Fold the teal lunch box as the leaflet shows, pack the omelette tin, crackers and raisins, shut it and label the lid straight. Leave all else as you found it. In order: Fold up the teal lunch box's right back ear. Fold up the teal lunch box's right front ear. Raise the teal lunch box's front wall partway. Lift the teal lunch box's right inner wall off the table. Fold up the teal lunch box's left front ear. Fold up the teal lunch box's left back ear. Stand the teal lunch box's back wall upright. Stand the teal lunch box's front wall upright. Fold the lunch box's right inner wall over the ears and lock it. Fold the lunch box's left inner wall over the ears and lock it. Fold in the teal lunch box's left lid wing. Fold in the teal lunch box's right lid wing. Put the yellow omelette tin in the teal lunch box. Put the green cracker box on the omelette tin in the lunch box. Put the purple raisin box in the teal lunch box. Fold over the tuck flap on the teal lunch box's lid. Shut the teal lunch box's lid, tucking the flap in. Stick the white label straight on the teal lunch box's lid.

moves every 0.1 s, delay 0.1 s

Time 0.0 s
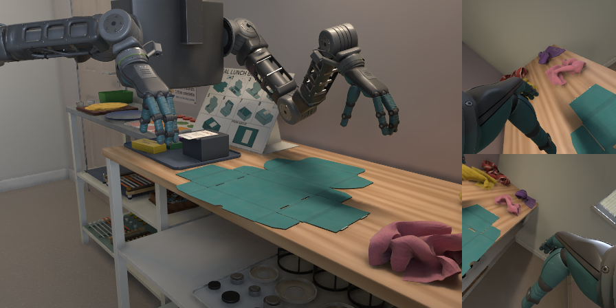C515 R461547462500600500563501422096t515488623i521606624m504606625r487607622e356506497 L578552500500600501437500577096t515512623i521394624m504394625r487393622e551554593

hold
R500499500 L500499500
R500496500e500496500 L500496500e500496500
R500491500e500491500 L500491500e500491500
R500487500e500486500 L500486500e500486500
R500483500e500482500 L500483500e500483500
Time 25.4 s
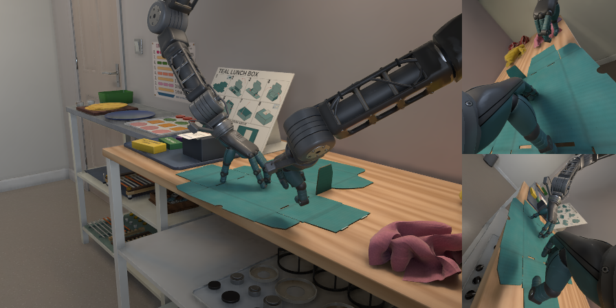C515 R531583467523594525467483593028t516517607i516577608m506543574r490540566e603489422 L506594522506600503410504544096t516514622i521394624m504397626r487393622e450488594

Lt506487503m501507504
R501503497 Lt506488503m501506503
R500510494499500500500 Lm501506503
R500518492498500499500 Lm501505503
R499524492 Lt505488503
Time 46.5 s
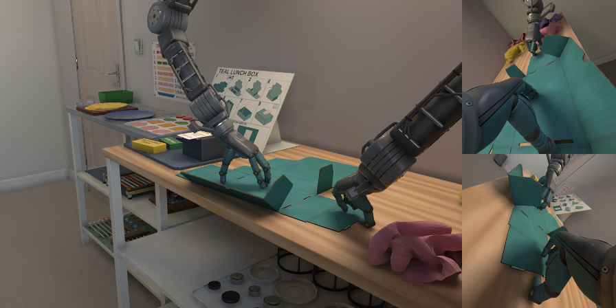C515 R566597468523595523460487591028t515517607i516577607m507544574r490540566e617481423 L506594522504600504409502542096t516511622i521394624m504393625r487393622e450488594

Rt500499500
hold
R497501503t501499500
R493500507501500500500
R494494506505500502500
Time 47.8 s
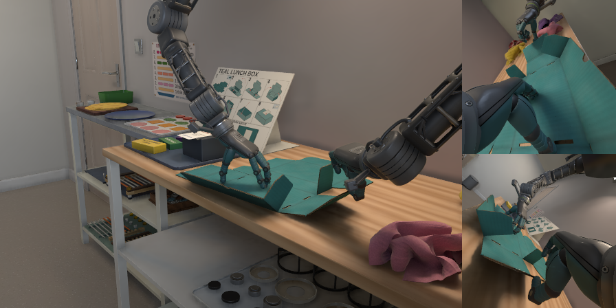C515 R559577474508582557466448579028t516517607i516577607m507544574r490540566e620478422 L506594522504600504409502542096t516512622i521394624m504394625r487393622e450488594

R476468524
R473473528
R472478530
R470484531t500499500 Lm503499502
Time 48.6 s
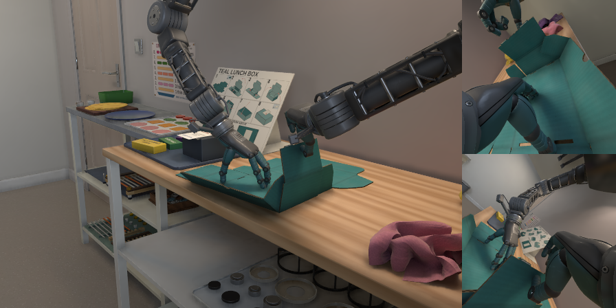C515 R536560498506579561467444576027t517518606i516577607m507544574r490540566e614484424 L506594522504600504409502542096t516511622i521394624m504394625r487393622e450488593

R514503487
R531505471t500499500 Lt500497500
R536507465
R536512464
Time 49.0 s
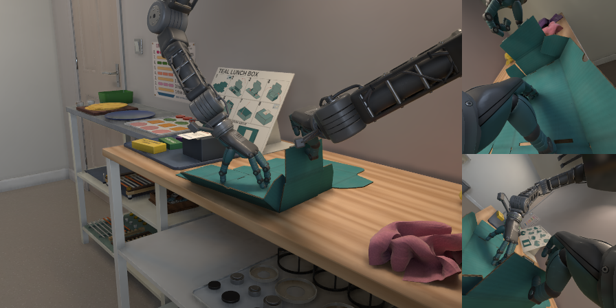C515 R542562492506579560467445576028t516517607i516577607m507544574r490540566e615483423 L505594522504600504409502542096t516511622i521394624m504393625r487393622e450488594

R535515465t500499500 L499518504
R535511465495501499500t499500500 L499510504
R533503468490502498500t500501500 L499499504
R514489486486503498500t500501500 L501482502m503502502
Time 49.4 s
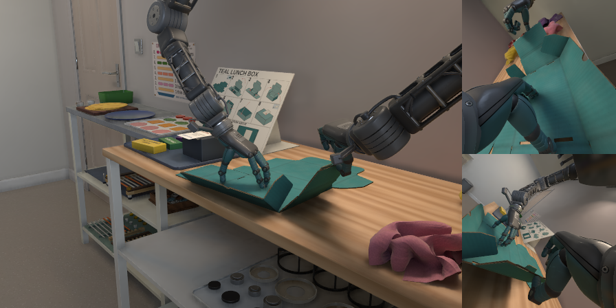C515 R557567478507582557467448579029t516516607i516577607m507544574r490540566e621475420 L505594523504600504409502542096t517509622i521394624m505391626r487393622e450488594

R489480509485503498500 L503463498t499502501m501503501
R470485523485502499500 L502452498t499504501m498501499e494484517
R463499526485502499500 L502452497m497500498e495484516
R465508524485502498500e481530510 L503462498
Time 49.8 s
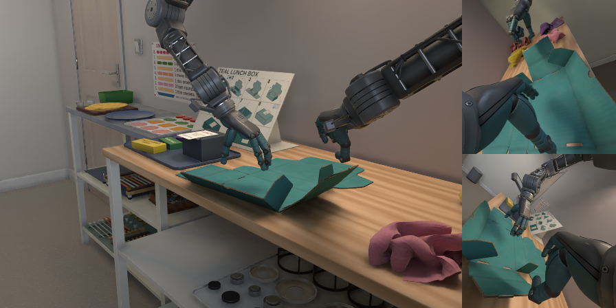C515 R552562480511592538469467589028t516517607i516577607m507544574r490540566e623468415 L506578522502600505410500543096t516512623i521394624m506394627r487393622e447483599

R470509519485502498500 L502474498
R483507510490501499500 L502488499
hold
R500502500499500500500
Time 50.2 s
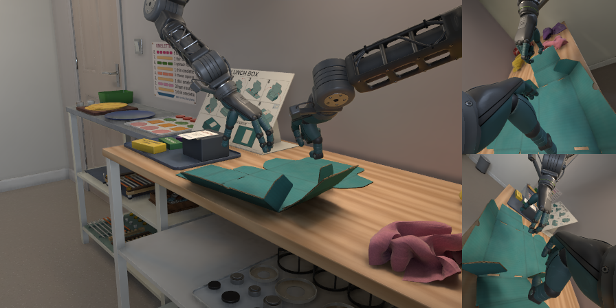C515 R541565486514597522471483594028t516517607i516577607m507544574r490540566e616478419 L507569522502600505410499543096t515512623i521394624m504393625r487393622e446479602

R501501500 L500501500
hold
hold
hold
R500501500
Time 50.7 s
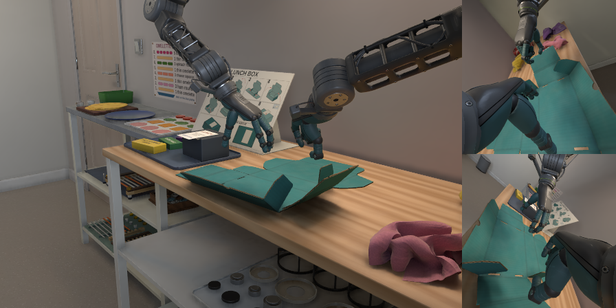C515 R542565486514597522471483594028t516517607i516577607m507544574r490540566e616478419 L507569522502600505410500543096t515512623i521394624m504393625r487393622e445479602

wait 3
Rt501498503i500503505m499500503r500500501
Rt502492512i500511514m499503520r500499512
Rt501482516i502521516m498523541r499508536
Rt498475512i504523510m498547544r497541553
Rt499479505i505513504m499558530r498559543
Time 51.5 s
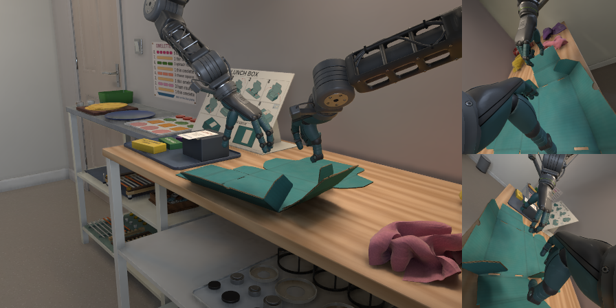C515 R542565486514597522471483594044t518509618i516590621m505547596r490539581e615479419 L507569522502600505410500543096t515512623i521394624m504393625r487393622e445479602

Rt499489501m500537510r499555519
Rt499496500i502502500m500519501r500528501
Rm500507499r500514498
Rt499499500
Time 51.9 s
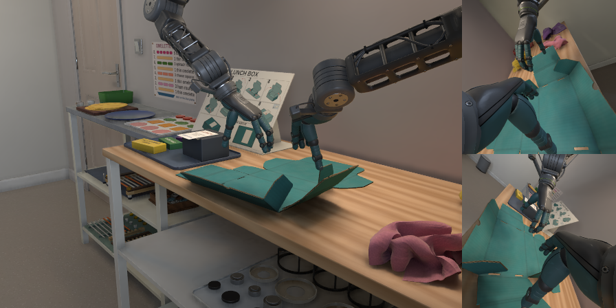C515 R542565486514597522471483594096t516489623i521604625m504601625r488600623e615479419 L507569522502600505410500543096t515512623i521394624m504393625r487393622e445479602

hold
Li499500500m500505500r500501500
Li498500500m500529496r500518501
Li496500500m501554477r501548490
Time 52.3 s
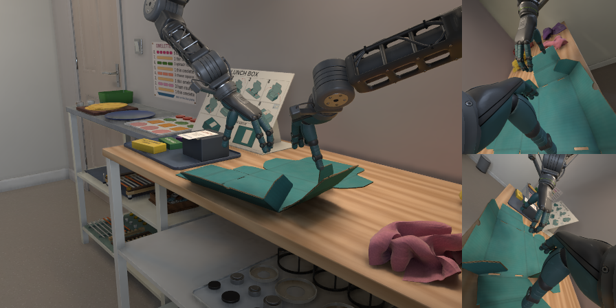C515 R542565486514597522471483594096t515488623i521605624m504606625r488607622e615479419 L507569522502600505410500543096t515512623i521394624m504394625r487393622e445479602

Li495500500m501553460r502563461
Lm501532455r502544449
Lm500511476r502518457
Lr501503483
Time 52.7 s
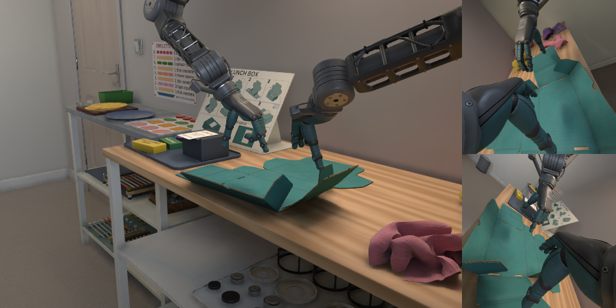C515 R542565486514597522471483594096t515488623i521605624m504606625r488607622e615479419 L507569522502600505410500543072t515512623i516395624m505454587r489458587e445479602

Lm501500495r500501493
R499501501t500506501i500496501m500495500r500495500 Lt500496501i500504501m501500495r500500497
R494502506498500500500t500507502i500493502m500499501r500493500 L494500502499500499500t500489501i500512501r500499497
R487503512496500500500t500511503i500495502m500496501r500493500 L488501504497501498500t500487501i500512501
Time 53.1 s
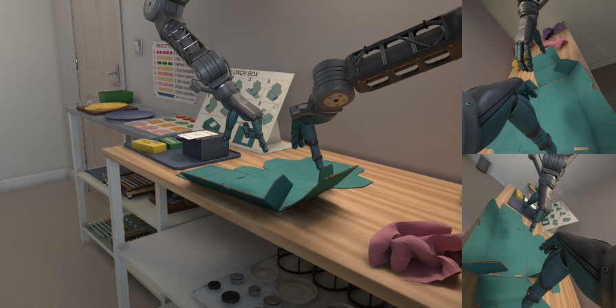C515 R541565487514597522471483594096t515489623i521604625m504605625r488606622e615479419 L507569522502600505410500543070t515511623i515397625m506456575r490460567e445479602

R480504519495501501500t500504501i500495500m500495500 L480503507497501498500t500488499i500508499
R476506523495501501500i500497499m500491499r500496500 L477503507497501497500t500490493i500509489
R474508524495501501500i500496499m500496500r500496500 L475503508497501497500t500488485i500511484
R475511524495501500500t500501499i500500498m500496500e479526522 L474503508496501497500t501489484i501510484
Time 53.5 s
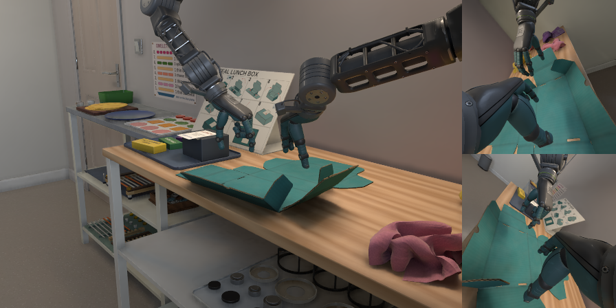C515 R534567493514598515471489595085t515497625i521596627m504598625r488598622e610486423 L500570524505600501410504544046t516495623i515413624m506457574r490460566e442474604

R480518519494501500500i500499499 L475504508496501497500t500495491i500502493
R484525516494501501500t500503500 L475503507496501498500t499498497i499500500
R491531509495501501500t500507501i500495501m500498500 L475504507497501498500t500492498i501506499m500500498r500500498
R496534505496500501500t500501500i500500501m499500500 L475505507497501497500t500498499i501503499m500500499r500501500
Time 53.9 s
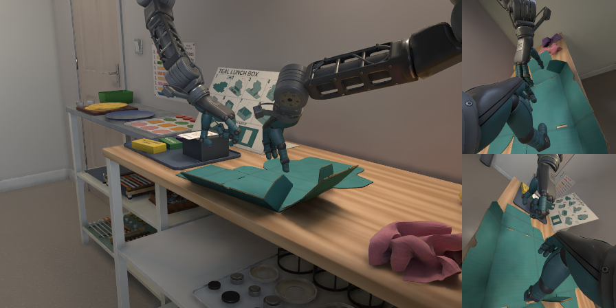C515 R525574501513599507473496596081t515498625i521594625m504594625r488595622e601496431 L490571527509599496411510545032t516485609i515421610m506457574r490460566e440468607

R499533501497500501500i500501500m500501500 L475507505496501497500t500492499i501508497m500500498r500500498
R500530501m500501500 L476508504496501497500t500502499i500498499m500500501r500500501
R500523500 L476510502497501498500
R500517499e497504508 L477512499497501498500
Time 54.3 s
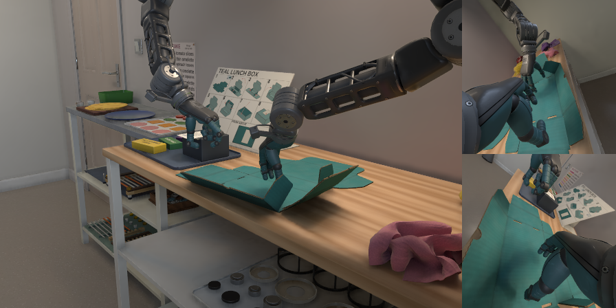C515 R524588502513599503473500596079t515500625i521594626m504595625r488595622e596499436 L479574529513599491413516546022t516479607i517427608m506457573r490460565e439466608

R500514499 L479515496496501497500t500502500
R501513500 L482517495496501497500
R500513500 L484520494497502498500
R502517499 L487521494497501498500
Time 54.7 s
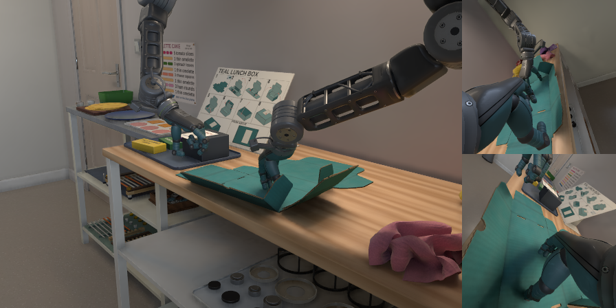C515 R524593502512599504473499596080t515499625i520593625m504595625r488595622e595501438 L471579527517597485414522546028t516483607i516424608m506457574r490460566e441470606

L493521495497501498500
R505517497498500498500i503504500 L499519495497501498500
Rt504503501i505505500 L502515497497501497500
Rt505504501i506506500 L501511498496501498500
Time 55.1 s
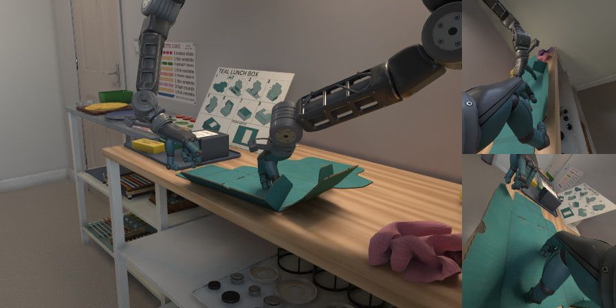C515 R523593503511599505474498596081t512497624i517591625m504595625r488595622e594501438 L468588524520596481416527547028t516483607i516423608m506457574r490460566e444478602

Ri505506500 L501506500498501499500
Rt506505501
Ri506507500
Rt507505501 L499499501500500500500
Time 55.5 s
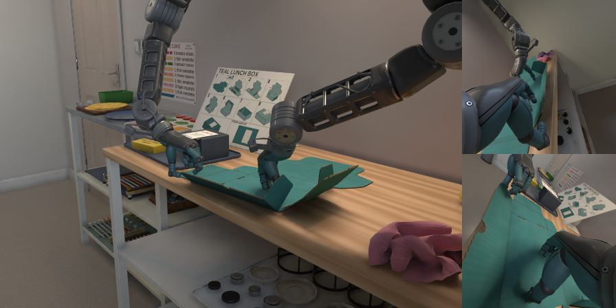C515 R523593502511599505474499596080t512498624i518592625m504595625r488595622e594501438 L469591523522595477417531547028t516483607i516423608m506457574r490460566e446481600

Ri507507500
Rt507505501i507507500
Rt507505501i507507500 L502499498
Rt507505501i508508499 L506499494
R503518499t507505501i508508499 L509499492
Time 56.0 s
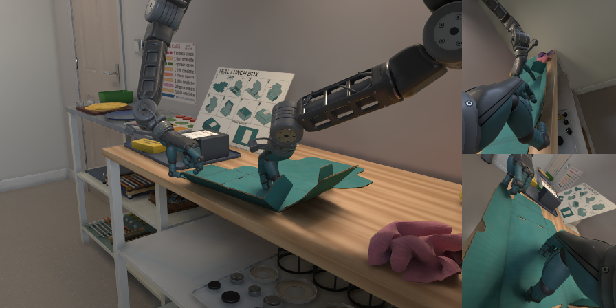C515 R523593502511599505474498596080t514499624i519593626m504595625r488595622e594501438 L469591523522595477417531547028t516483607i516423608m506457574r490460566e446481600

Rt507505501i508508499 L509498493
Ri508508499 L509492498499500499500
Rt507506501i509509499 L507486505498500497500
Rt507506501 L507484510497500495500
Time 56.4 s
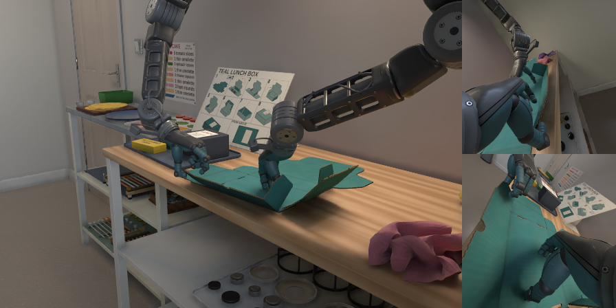C515 R524593502512599505474499597080t514499624i520593626m504595625r488595622e594501438 L474589520523594476417532546028t516483607i516423608m506457574r490460566e447482600

L508485509497500494500
L511484507494500490500t500500499
Rt508507501i505504499 L514482504492500486500
Ri504501499 L518482500493500487500
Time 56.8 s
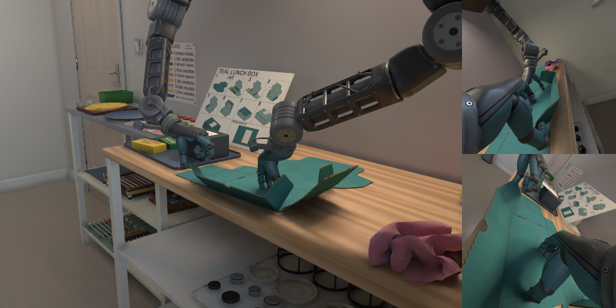C515 R523593502511599504474499596084t514498624i524599625m504595625r488595622e594501438 L478583523535589470422545544028t517483607i516423608m506457574r490460566e448480604

Rt509508501i503500499 L521484495495500492500
Ri503499500 L523488489497500496500
L523493485
Rt510510501i502498501 L520498481
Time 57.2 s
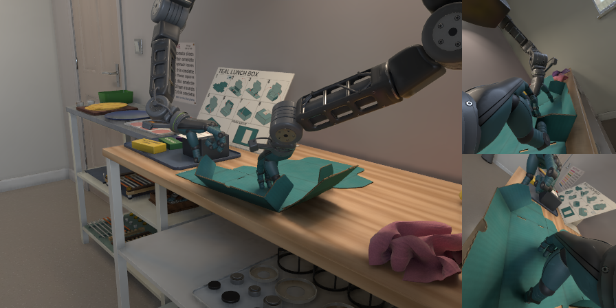C515 R523593503512599504473499596084t514497624i524599624m504594625r488595622e594501439 L488577520544583465428556541028t516483607i516423608m506457574r490460566e450481605

Ri501497501 L516502480t499500500
Rt510511502i501496502 L508509478502500503500
Ri500495502 L501517478504500506500
Rt511511502i500494502 L498519476504500508500
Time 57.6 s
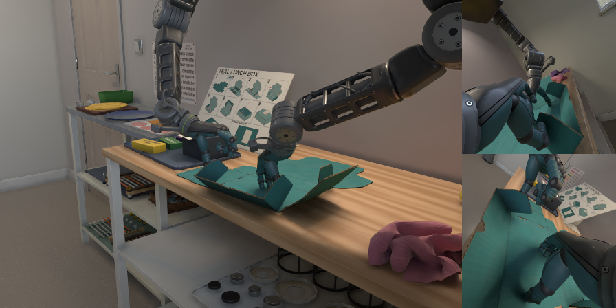C515 R523593503511599504473499596084t514497624i523599625m504594625r488595622e594501439 L494579511542584466426553542028t515483606i516423608m506457574r490460566e452485601

Rt511512501i500493501 L500519477505500509500
Rt505508501i499496501m500499500 L499517481505500509500
Rt503511501i498494501m500497500 L498514486505500508500t501500500
Rt503516501i499490501m500496500 L498508493503500506500
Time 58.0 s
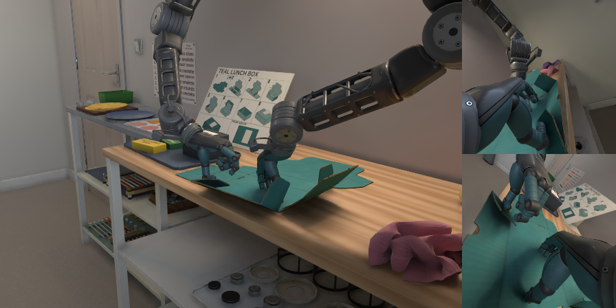C515 R523593502511599504472499596084t512497624i522598625m504595625r488595622e594501439 L493587503531591472420541545028t515483606i516423608m506457574r490460566e451490592

Rt503514501i500491501 L500502499
Rt504513501i500492501m501498500 L503491510
Rt504510501i500493501 L505480520
Rt505508501i501494501m501499500 L500475533t501500500
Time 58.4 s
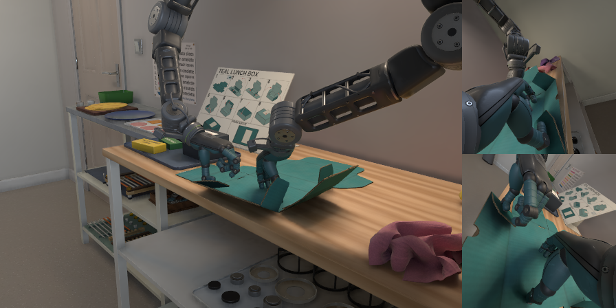C515 R522593502511599504473499596084t510497623i520598624m503594625r488595622e594501439 L493586503527592474419537545028t516483607i516423608m506457574r490460566e450489592

Rt505507501i501495501 L493476542501500499500
Rt505506501 L491478547505498499500
Rt505505501 L494481547508495500500
Ri501496501m501500500 L503490548511492501500
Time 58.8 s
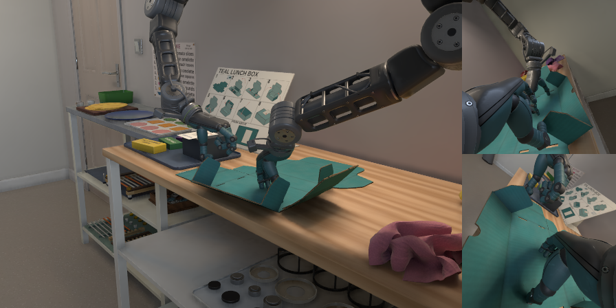C515 R522593502511599504473499596084t510497623i520598624m504594625r488595622e594501439 L491576521528593478418535545028t517483607i516423608m506457574r490460566e446477604

Rt505504501 L513501551512492500500
L521509549513492500500
L526513548513492500500
Rm500501501 L526515544512492500500
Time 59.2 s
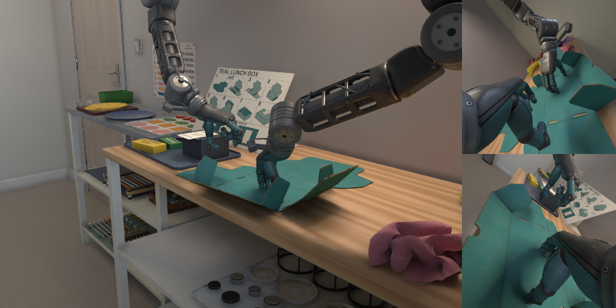C515 R522593503511599504473499596084t510496623i520598624m504593625r488595622e594501439 L496577542528596498413527541028t517483607i516423608m506457574r490460566e443469610

L526515541512492500500
Rt505504501 L523514535513492501500
L519511529513492501500
L512507518508494500500
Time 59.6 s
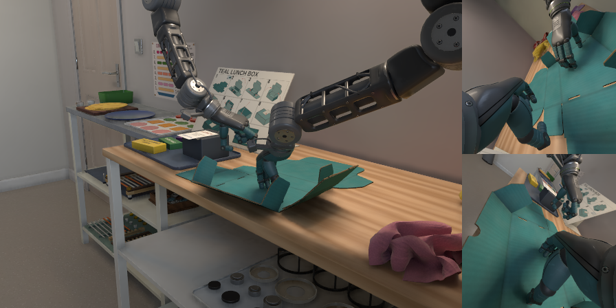C515 R522593503511599504473499596084t510496623i520598624m504593625r488595622e594501439 L506583559526595518408519535028t517483607i516423608m506457574r490460566e443470610

hold
L500500501501500500500
hold
hold
